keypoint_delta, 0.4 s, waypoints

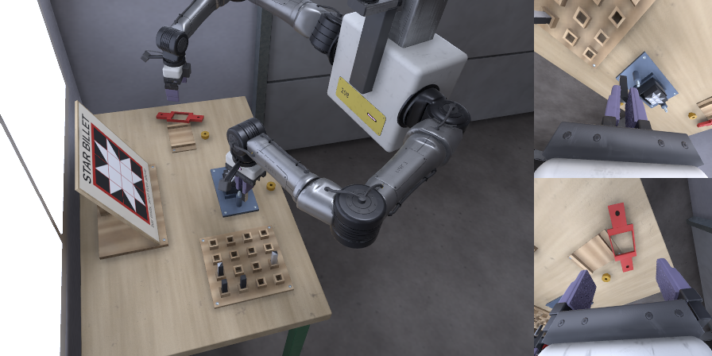R -237 895 1179, 0 100 0, 11 0 99, 94. L 2 879 757, 1 100 0, -77 1 63, 12. Camera 1034, 5 75 66, 100 -7 0

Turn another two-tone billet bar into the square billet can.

R500500500500500500500501500 L473501611514500506485501495
